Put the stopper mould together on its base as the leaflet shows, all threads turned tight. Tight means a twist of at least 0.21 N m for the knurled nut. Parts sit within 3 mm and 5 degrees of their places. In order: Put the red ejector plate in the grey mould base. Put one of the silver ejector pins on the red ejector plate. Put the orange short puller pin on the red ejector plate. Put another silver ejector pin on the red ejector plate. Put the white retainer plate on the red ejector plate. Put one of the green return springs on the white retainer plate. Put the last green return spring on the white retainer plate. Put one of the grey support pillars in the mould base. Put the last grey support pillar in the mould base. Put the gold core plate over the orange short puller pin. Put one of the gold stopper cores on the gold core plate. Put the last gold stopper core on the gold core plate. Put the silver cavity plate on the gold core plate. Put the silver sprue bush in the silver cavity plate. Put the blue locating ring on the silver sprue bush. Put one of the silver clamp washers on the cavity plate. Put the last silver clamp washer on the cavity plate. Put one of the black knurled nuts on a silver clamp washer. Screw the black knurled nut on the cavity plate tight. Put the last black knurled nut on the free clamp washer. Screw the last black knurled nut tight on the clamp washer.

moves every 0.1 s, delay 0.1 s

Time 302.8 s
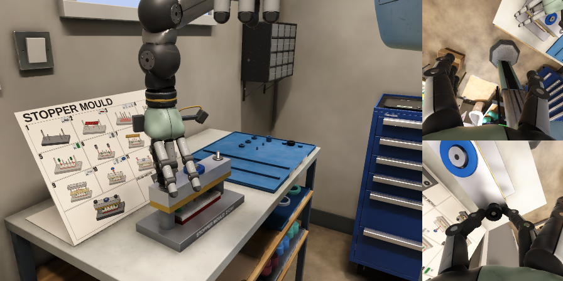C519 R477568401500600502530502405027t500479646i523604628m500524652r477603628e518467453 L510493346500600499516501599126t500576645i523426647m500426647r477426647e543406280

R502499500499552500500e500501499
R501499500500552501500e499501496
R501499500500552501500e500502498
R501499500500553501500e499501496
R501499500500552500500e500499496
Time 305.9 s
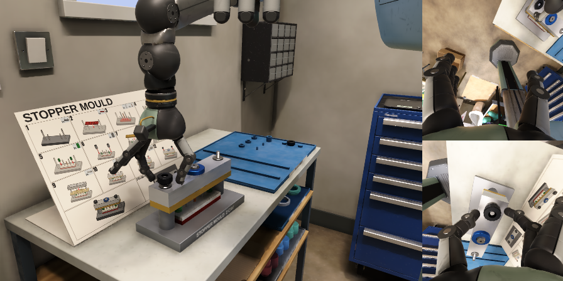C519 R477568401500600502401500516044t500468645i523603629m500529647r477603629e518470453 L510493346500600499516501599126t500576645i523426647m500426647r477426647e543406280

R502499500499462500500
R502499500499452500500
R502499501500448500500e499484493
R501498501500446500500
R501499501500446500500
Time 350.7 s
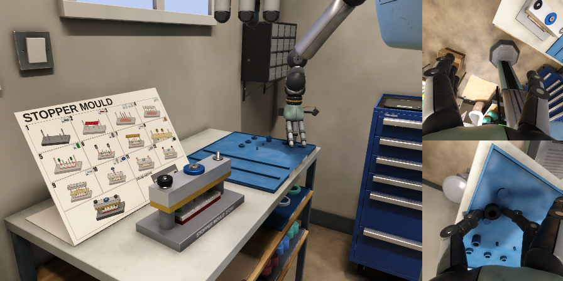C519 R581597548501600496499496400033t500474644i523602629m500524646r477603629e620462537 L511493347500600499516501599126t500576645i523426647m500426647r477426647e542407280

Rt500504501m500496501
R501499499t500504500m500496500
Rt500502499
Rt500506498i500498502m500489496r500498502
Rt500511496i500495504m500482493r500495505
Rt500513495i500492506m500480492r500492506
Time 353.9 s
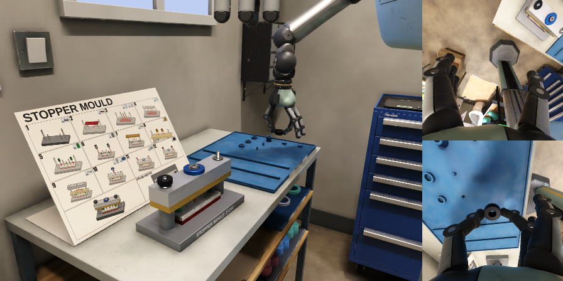C519 R561578519500600498586499450026t500477644i523578645m500520646r477577645e617461538 L511493347500600499516501599126t500576645i523426647m500426647r477426647e542406280

R489495482500482500500
R489495482501482500500
R489495481501482501500
R490495481500482500500
R489495481500482500500
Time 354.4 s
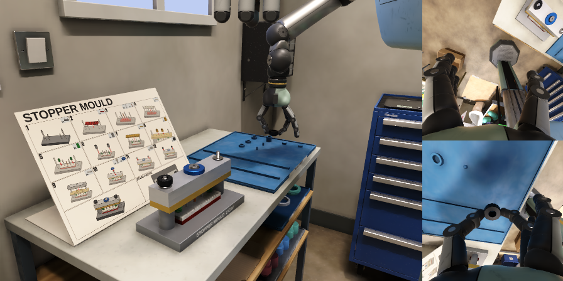C519 R555575510500600499598500482026t500477644i523578645m500520646r477577645e609463539 L510493347500600499516501599126t500576645i523426647m500426647r477426647e542406280

R488495482501482501500
R489495482501482501500
R489495481500482500500
R489496481500482500500
R489496482501482500500
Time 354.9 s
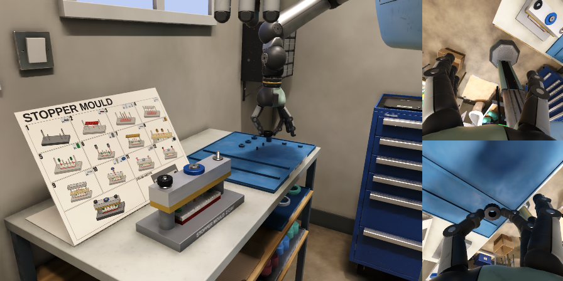C519 R548573500500600499598501517026t500477644i523578645m500520646r477577645e599465538 L511493347500600499516501599126t500576645i523426647m500426647r477426647e543406280

R489495482501482500500
R489494481501482501500
R490495482501482501500e477500496
R489495482500482500500
R489495482500482500500
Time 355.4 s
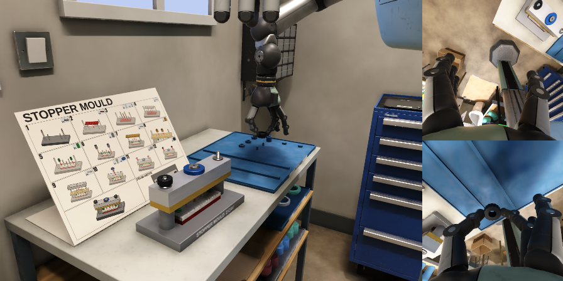C519 R541571491499600501587501550026t500477644i523578645m500520646r477577645e587466537 L511493347500600499516501599126t500576645i523426647m500426647r477426647e543407280

R490496482501482500500
R489495482501481500500
R489495482501482500500
R489495481500482500500
R489495481500482500500
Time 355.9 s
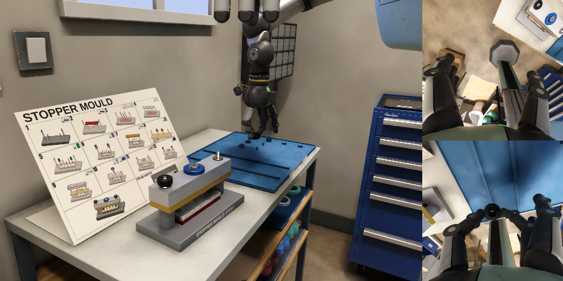C519 R535569481499600501564500577026t500477644i523578645m500520646r477577645e574467533 L510493347500600499516501599126t500576645i523426647m500426647r477426647e543407280

R489495482501482500500
R489495482501482500500
R490496482500482500500
R490496482500482500500
R489495482501482500500e477495488
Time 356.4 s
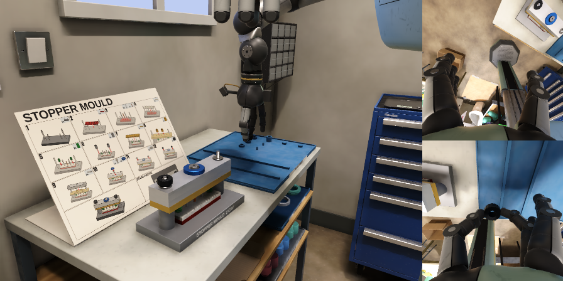C519 R528567471499600501533499594026t500477644i523578645m500520646r477577645e562468527 L510493346500600499516501599126t500576645i523426647m500426647r477426647e543407280

R489495482501482500500e475490486
R489495482501481500500e475489484
R490495482501482500500e478491485
R489495482501482500500
R490495483500482500500
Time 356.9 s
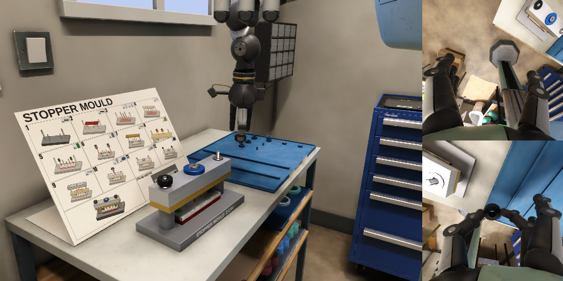C519 R521565462498600503499497600026t500477644i523578645m500520646r477577645e549463519 L510493346500600499516501599126t500576645i523426647m500426647r477426647e543406280

R490495482500482500500e482495484
R489495482501482500500e479488481
R489495482501482500500e480486481
R489495482501482500500
R490495483501482500500
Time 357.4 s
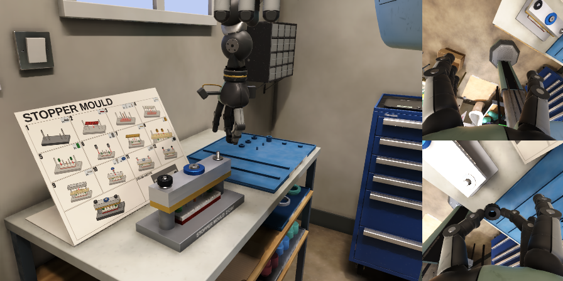C519 R514563452498600504464496593026t500477644i523578645m500520646r477577645e539458509 L510493346500600499516501599126t500576645i523426647m500426647r477426647e543407280

R490495483500482500500
R491496485500483500500
R492496487500486500500
R494497490500490500500
R496497493501493500500
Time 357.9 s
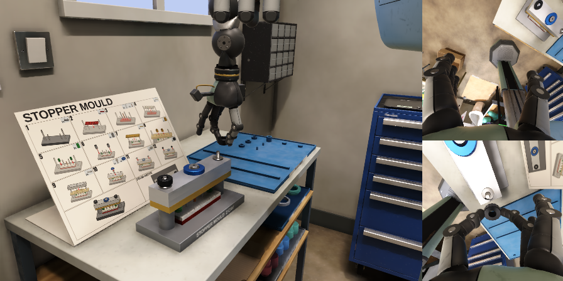C519 R508561444498600504438496578026t500477644i523578645m500520646r477577645e533457502 L510493346500600499516501599126t500576645i523426647m500426647r477426647e543407280

R499498496500496500500
hold
R502499501500500500500
hold
hold
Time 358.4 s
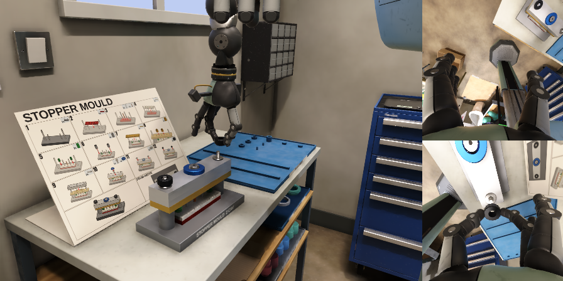C519 R508560442498600504434495575026t500477644i523578645m500520646r477577645e532457501 L510493346500600499516501599126t500576645i523426647m500426647r477426647e543407279

R500499500
R500499499500499500500
hold
hold
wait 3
R501500502
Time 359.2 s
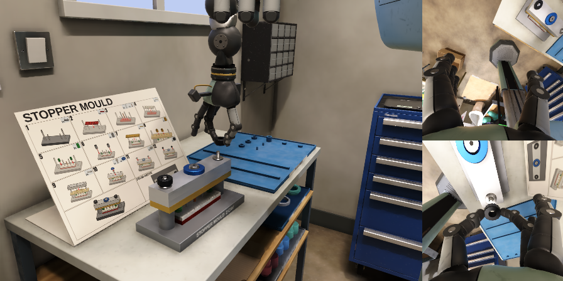C519 R507560442498600504433496574026t500477644i523578645m500520646r477577645e532456500 L510493346500600499516501599126t500576645i523426647m500426647r477426647e543407279

hold
hold
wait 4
R500502498500500501500
R498505495
R498507495499500501500
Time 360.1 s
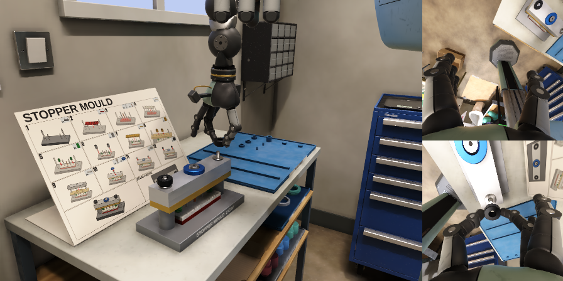C519 R507562441497600504433495574026t500477644i523578645m500520646r477577645e532457500 L510493346500600499516501599126t500576645i523426647m500426647r477426647e543407279

R499507496
R501507499500500501500
R501506500
R501505501
R501505501
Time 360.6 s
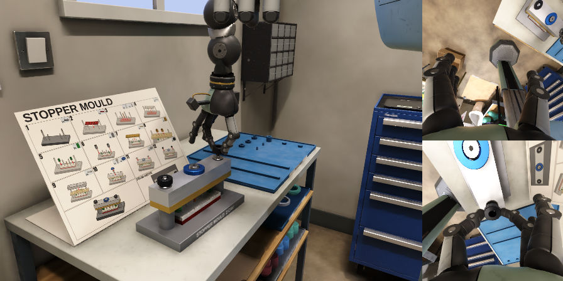C519 R506566440496600504433495574026t500477644i523578645m500520646r477577645e531460499 L510493346500600499516501599126t500576645i523426647m500426647r477426647e543407279

R502504500
R502503500
R501501500499500498500
R501499500498500497500
R501500500498500498500
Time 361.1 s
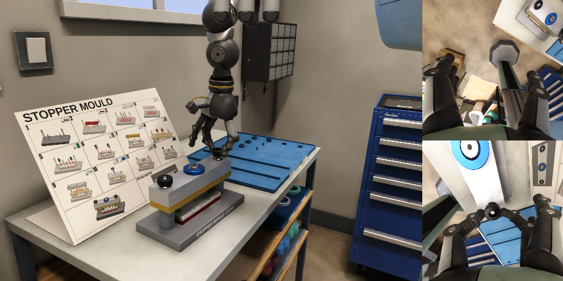C519 R506567440498600502433497574026t500477644i523578645m500521646r477577645e531461499 L510493346500600499516501599126t500576645i523426647m500426647r477426647e543407279

hold
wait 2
Rt500502501i500508496m500496501r500508496
Rt500504501
Rt500505501i500508496r500508496
Rt500507500i500508495m500495500r500508496
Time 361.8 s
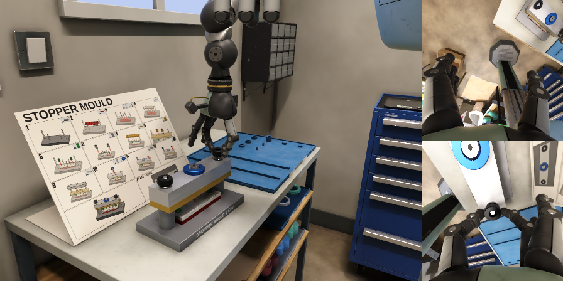C519 R506567440499600501433498574027t500477646i523584642m500522648r477584642e531461499 L510493346500600499516501599126t500576645i523426647m500426647r477426647e543407279

Rt500508499i500508495m500495500r500508495
Rt500508497i500507495m500495500r500508495
Rt500507496i500507495m500495500r500507495
Rt500504497i500507495m500495500r500507495
hold
